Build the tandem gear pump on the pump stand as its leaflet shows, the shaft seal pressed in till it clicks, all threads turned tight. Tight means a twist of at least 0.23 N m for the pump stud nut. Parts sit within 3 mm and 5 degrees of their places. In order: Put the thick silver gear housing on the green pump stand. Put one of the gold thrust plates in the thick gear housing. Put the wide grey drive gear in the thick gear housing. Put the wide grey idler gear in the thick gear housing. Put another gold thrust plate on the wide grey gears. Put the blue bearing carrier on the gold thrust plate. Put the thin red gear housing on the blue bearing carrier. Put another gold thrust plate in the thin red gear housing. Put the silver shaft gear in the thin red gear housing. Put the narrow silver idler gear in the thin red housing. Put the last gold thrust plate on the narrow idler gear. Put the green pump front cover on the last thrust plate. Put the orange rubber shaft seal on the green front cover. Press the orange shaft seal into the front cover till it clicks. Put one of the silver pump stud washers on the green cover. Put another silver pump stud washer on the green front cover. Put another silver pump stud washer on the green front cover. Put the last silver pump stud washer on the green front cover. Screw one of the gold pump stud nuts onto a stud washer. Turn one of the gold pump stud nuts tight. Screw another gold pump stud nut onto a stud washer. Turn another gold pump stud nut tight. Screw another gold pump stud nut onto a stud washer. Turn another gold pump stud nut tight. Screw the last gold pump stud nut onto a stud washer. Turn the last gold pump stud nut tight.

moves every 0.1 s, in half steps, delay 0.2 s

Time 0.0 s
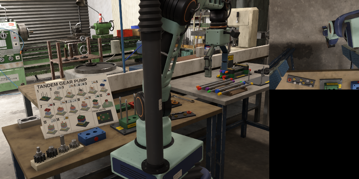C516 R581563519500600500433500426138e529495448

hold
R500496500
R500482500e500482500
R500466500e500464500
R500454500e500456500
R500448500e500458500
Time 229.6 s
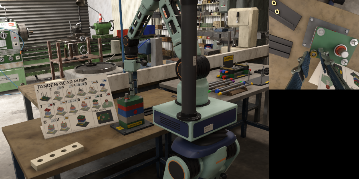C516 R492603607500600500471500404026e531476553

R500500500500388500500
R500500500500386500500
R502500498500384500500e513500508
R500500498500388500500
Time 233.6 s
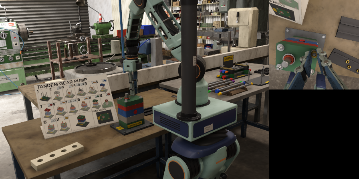C516 R492603607500600500553500585016e511480540

R500500500500490500510
R500500500500474500500
R502500500500438500500
R500500500500404500500
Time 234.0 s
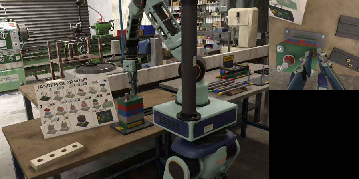C516 R492603607500600500552500585017e511480540

R500500500500390500500
R500498500500386500500
R500498500500386500500
R500500500500388500500
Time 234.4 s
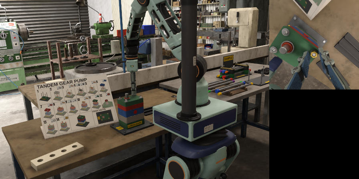C516 R493603607500600500493500600027e516479543

R500500500500384500500
R500500500500388500500
R500500500498386500500
R500500500498386500500
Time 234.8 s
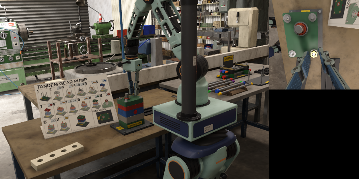C516 R492603607500600501420500559026e522477546

R500500500500386500500
R500500500500386500500
R500500500500386500500
R500500500500386500500
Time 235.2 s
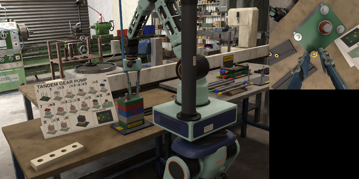C516 R492603607500600500402500479026e526476549

R502500500500386500500
R500500500500386500500
R500500500500386500500
R500500500500386500500e510500510
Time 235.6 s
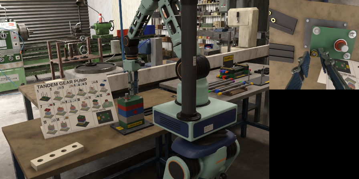C516 R493603607500600501453500412026e531476552

R500500500500388500500
R498500500500386500500
R500500500500386498500
R500500500500388500500
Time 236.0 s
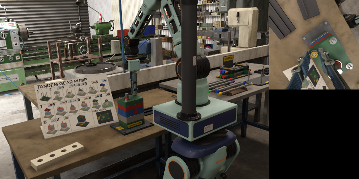C516 R492603607500600500535501407026e534476555

R500500500500386500500
R502500500500396500500
R500500500500434500500
hold
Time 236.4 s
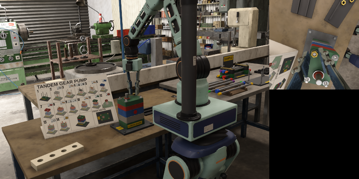C516 R492603607500600501594500466026e538476558

hold
hold
R500500500500510500488
R500500498500526500500
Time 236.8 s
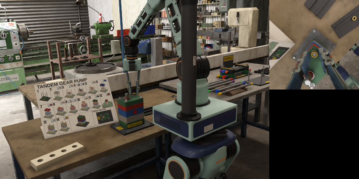C516 R492603607500600501600500495026e539476559

R500500500500564500500
R500500500500598500500
R500500500500616500496
R500500500500618500500
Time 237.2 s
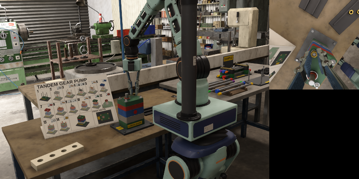C516 R492603607500600500596500472017e538476558

R500500500500620500500
R500500500500618500500
R500500500500618500500
R500500500500618500500
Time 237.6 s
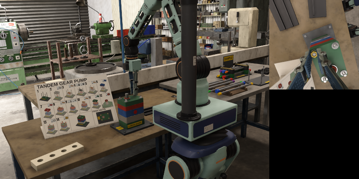C516 R493603607500600500538500408016e534476555

R500500500500618500500
R500500500500620500500
R500500500500618500500
R500500500500618500500
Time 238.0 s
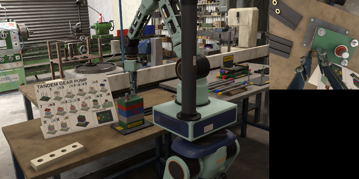C516 R493603607500600500453500412016e530476552

R500500500500620500500
R500500500502618500500
R500500500502616500500
R500500500500620500500e473506481
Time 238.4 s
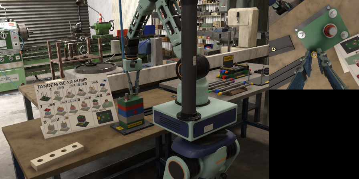C516 R493603607500600500402500482016e526476549

R500500502500620500500
R500500500500618500500
R500500500500616500500
R500500500500620500500
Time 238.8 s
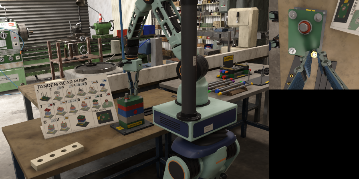C516 R492603607500600500425500566016e521477546

R500500500500618500500
R500500500500618500500
R500500500500620498500
R500500500500612498500
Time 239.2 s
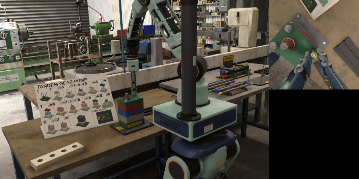C516 R493603607499600500503500600016e515479542

R500500500500566500500
R500500500500522500500
hold
hold
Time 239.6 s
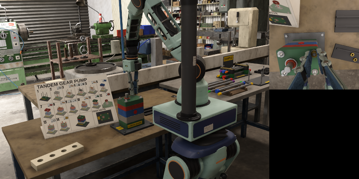C516 R493603607500600500569500572016e510481539

R500500500500490500510
R500500500500474500500
R502500500500440500500
R502500500500406500500
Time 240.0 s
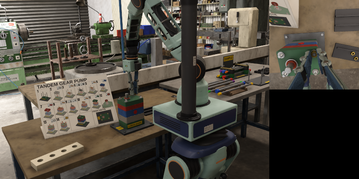C516 R493603607500600500569500573017e510481539

R500500500500388500500
R500500500500386500500
R500498500500386500500
R500498500500386500500
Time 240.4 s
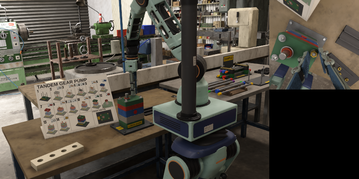C516 R493603607500600500514500599026e515479542

R500500500500386500500
R500500500500388500500
R500500500500388500500
R500500500500386500500
